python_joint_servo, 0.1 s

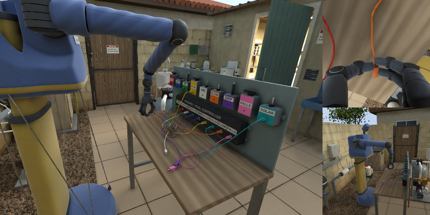R joints 89 6 -122 105 -59 -9 -23, 580 102 59, 0 0 -100, -86 -51 0, 3, tips 0 -16 157, 15 6 160, -15 14 160. Torso joints 867. Base. Camera 278 -1074 550, 31 89 -33, 94 -33 2
arm.servo_j([1.548, 0.101, -2.129, 1.833, -1.029, -0.165, -0.409])
arm.gripper.move(0.003)
arm.move_thumb(0.000, -0.016, 0.157)
arm.move_index(0.015, 0.006, 0.160)
arm.move_middle(-0.015, 0.014, 0.160)
torso.move(0.867)
base.move(0.000, 0.000, 0.000)

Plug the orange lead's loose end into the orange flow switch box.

arm.servo_j([1.596, 0.166, -2.092, 1.943, -1.072, -0.162, -0.198])
arm.gripper.move(0.000)
arm.move_thumb(0.000, 0.002, 0.146)
arm.move_index(0.015, -0.009, 0.150)
arm.move_middle(-0.015, -0.004, 0.150)
